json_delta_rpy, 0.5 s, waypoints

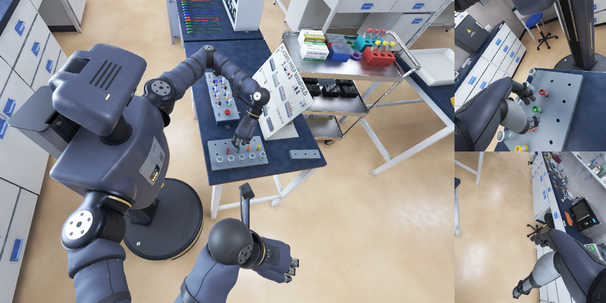R 485 -201 1110, 0 0 -100, 100 0 0, 96, tips 15 -12 123, 21 106 124, 4 106 125, -13 107 122, -28 104 102. L 382 265 893, 0 0 -100, 32 95 0, 29, tips 15 -25 124, 24 -69 126, 6 -69 125, -10 -40 66, -21 -40 59. Base. Camera 349 -263 1663, -1 51 -86, 98 17 9

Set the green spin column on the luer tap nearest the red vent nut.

{"right": {"position": {"x": -0.4, "y": 0.1, "z": 0.0}, "rotation": {"roll": 0.1, "pitch": 0.0, "yaw": 0.0}}, "left": {"position": {"x": 7.9, "y": -16.6, "z": -18.6}, "rotation": {"roll": -0.1, "pitch": -0.2, "yaw": -2.6}, "thumb": {"thumb_x": 0.1, "thumb_y": 0.3, "thumb_z": 0.0}, "index": {"index_x": 0.0, "index_y": -0.1, "index_z": 0.0}, "middle": {"middle_x": 0.0, "middle_y": -0.1, "middle_z": 0.0}, "ring": {"ring_x": 0.0, "ring_y": 0.0, "ring_z": -0.4}, "little": {"little_x": 0.2, "little_y": 0.0, "little_z": 0.1}}, "base": {"forward": 0.1, "left": 0.0, "turn_left": 0.0}}
